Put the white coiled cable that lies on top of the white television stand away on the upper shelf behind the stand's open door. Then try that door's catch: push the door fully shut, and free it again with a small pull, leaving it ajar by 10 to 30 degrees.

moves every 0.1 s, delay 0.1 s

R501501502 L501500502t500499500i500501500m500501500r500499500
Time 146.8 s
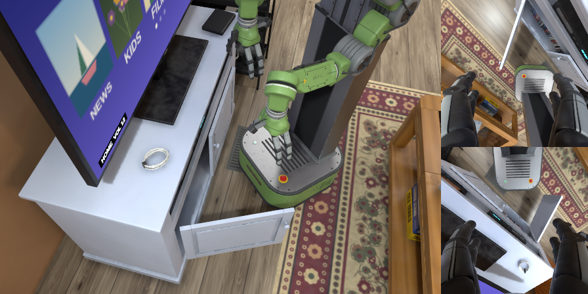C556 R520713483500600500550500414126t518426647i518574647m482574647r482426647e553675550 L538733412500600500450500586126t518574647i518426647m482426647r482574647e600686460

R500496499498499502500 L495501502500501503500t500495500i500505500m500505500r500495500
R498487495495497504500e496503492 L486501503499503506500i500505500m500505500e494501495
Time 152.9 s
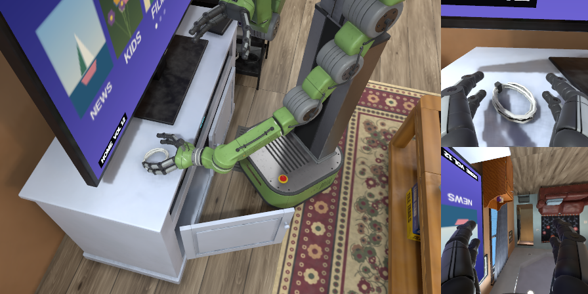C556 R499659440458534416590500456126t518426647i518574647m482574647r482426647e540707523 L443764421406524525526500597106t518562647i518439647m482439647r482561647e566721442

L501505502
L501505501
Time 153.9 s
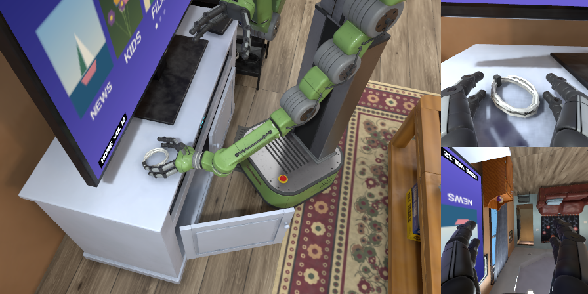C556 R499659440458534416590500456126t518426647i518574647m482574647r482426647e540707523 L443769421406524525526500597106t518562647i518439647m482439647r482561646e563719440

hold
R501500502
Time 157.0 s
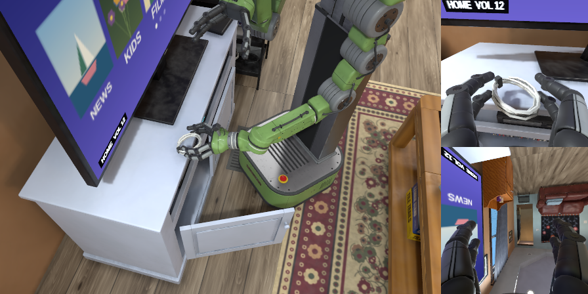C556 R499659440459534416590500456126t518426647i518574647m482574647r482426647e540707523 L475762435404525515516500599068t518542646i518458647m482452646r482548646e599729460

L552501524500495501500m500528497r500473497
L545501521501496501500m500529496r500472497
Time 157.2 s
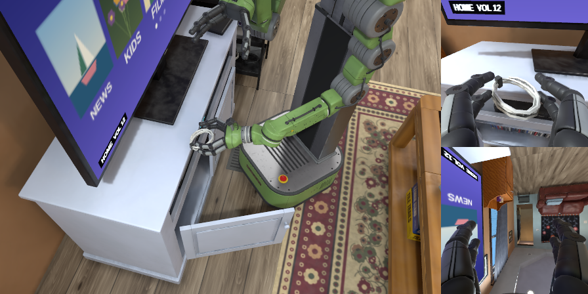C556 R499659440459534416590500456126t518426647i518574647m482574647r482426647e540707523 L486762439404525512512500599068t518542646i518458647m482452647r482547647e611728466

L535501517501497500500m500530496
L520502511m500531496r500470496
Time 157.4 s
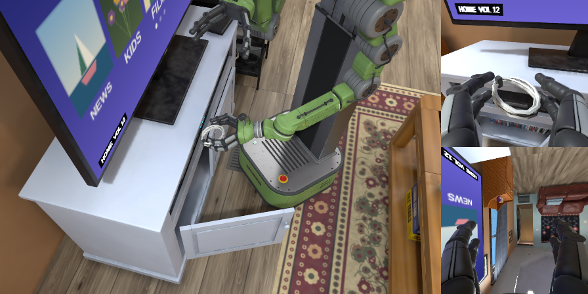C556 R499659440459534416590500456126t518426647i518574647m482574647r482426647e540707523 L495762443404525509509499600068t518542646i518458647m482452647r482547647e621726471

L507502505m500531495
Lm500532495r500469496
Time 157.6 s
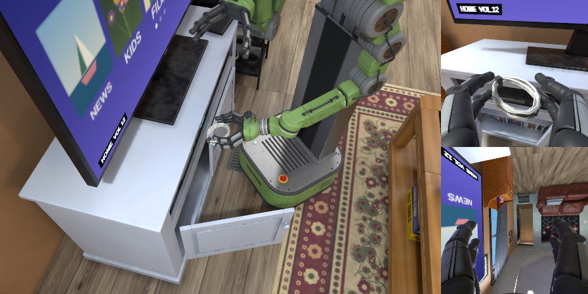C556 R499659440458534416590500456126t518426647i518574647m482574647r482426647e540707523 L498762445404525508508499600068t518542646i518458647m482453647r482547647e626724473

Lm500533494r500468495
Lm500534494r500467495
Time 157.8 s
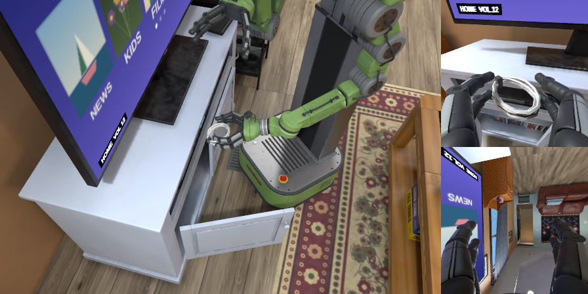C556 R499659440458534416590500456126t518426647i518574647m482574647r482426647e540707523 L498762445403525508508499600068t518542646i518458647m482453647r482547647e626724473

Lm500535494r500466495
Lm500536493r500465494
Lr500464494
Lm500537492r500463493
Lm500538492r500462493
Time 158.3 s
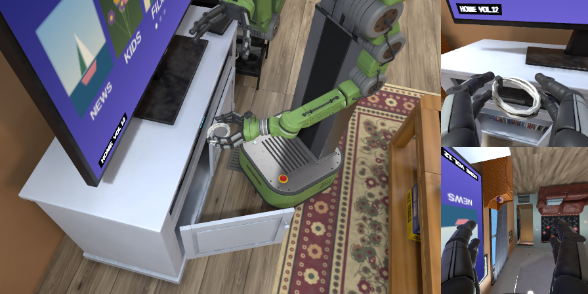C556 R499659440458534416590500456126t518426647i518574647m482574647r482426647e540707523 L498763445403525508508499600068t518542646i518458647m482453647r482547646e626724473

L501501502m500539491r500461492
Lm500540491r500460492
R501501502 Lr500459492
R501503502 L500503501m500541491r500459491
R501507502e496505496 L500507501r500458491e495508498
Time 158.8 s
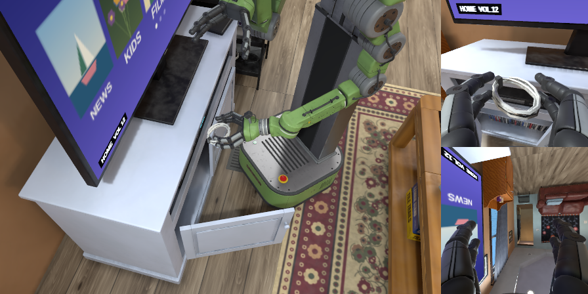C556 R499659440458534416590500456126t518426647i518574647m482574647r482426647e540707523 L498763445403525508508499600068t518542646i518458647m482453647r482547646e626724473

R501510501e496509495 L501511501m500542490r500457490e495513499
R501514501e496512495 L501514502r500456490e496517499
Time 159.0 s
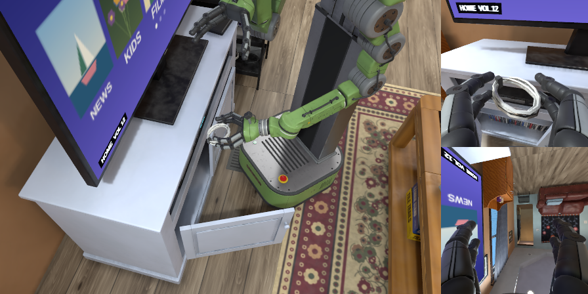C556 R499659440458534416590500456126t518426647i518574647m482574647r482426647e540708524 L498763445403525508508499600068t518542646i518458647m482453647r482547646e626725473

R501516502e496515496 L500516501m500543490e495518498
R501520502e496518496 L500520501e494521498
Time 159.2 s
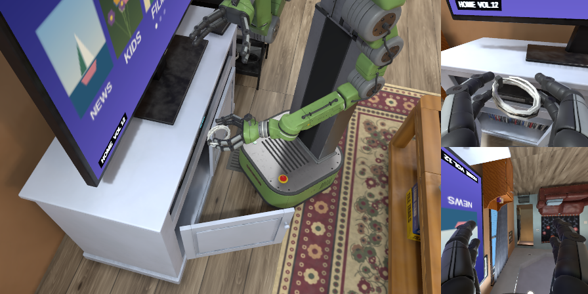C556 R499663440458534416590500456126t518426647i518574647m482574647r482426647e540711523 L498767445404525508508499600068t518542646i518458647m482453647r482547646e626728473

R500523502e497521497 L500523501e494523498
R500526502e497523498 L501526502e494524498
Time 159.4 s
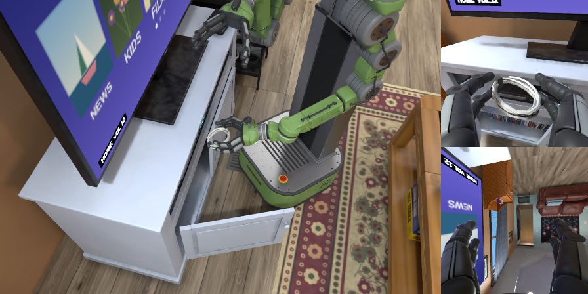C556 R499666440458534416590500456126t518426647i518574647m482574647r482426647e540715523 L498770445403525508508499600068t518542646i518458647m482453647r482547646e626732473

R501527502e498524499 L500527502e494524498
R501526502e498523498 L500525501e494524498
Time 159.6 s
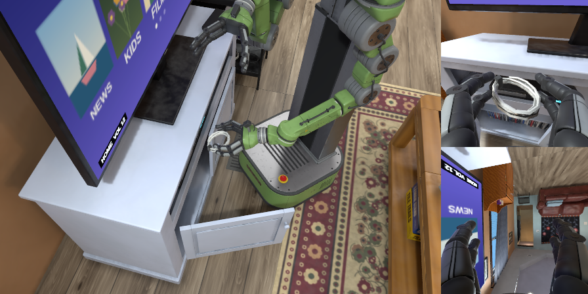C556 R498672440458534416590500456126t518426647i518574647m482574647r482426647e540720524 L498776445403525508508499600068t518542646i518458647m482453647r482547646e626737473

R501522501e497521496 L500522501e495524499
R501522501e496521495 L501522501e496524499
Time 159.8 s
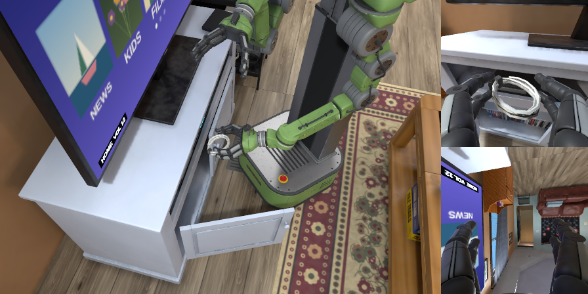C556 R499678440459534416590500456126t518426647i518574647m482574647r482426647e541726524 L498782445403525508508499600068t518542646i518458647m482453647r482547646e625742473

R501524502e497522496 L501524501e495525498
R501524502e497522496 L500524501e495525498
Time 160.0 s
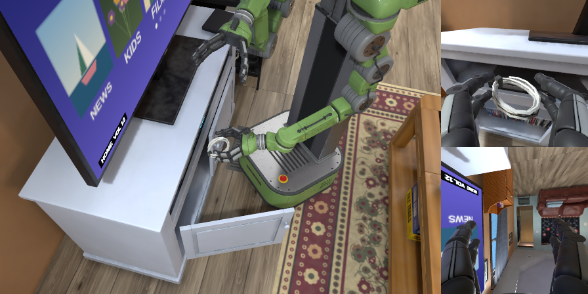C556 R499683440458534416590500456126t518426647i518574647m482574647r482426647e541730524 L498787445403525508508499600068t518542646i518458647m482453647r482547646e625747473

R501523502e497522496 L500523501e495524498
R501523502e497521496 L500523501e496523498
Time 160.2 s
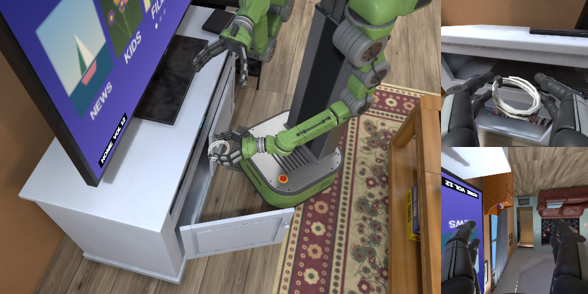C556 R499688440458534416590500456126t518426647i518574647m482574647r482426647e541736524 L498792445403525508508499600068t518542646i518458647m482453647r482547646e625752473

R501522502e497520496 L501522501e496523499
R501522501e497520496 L501522502e496524499
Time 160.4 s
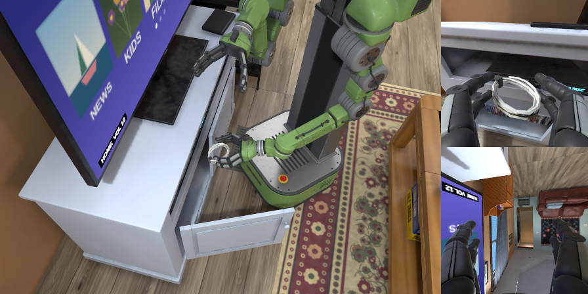C556 R499693440458534416590500456126t518426647i518574647m482574647r482426647e541741524 L498797445403525508508499600068t518542646i518458647m482453647r482547646e625757473

R501523501e497521496 L500523501e496524498
R501522502e496521496 L500522501e495524498
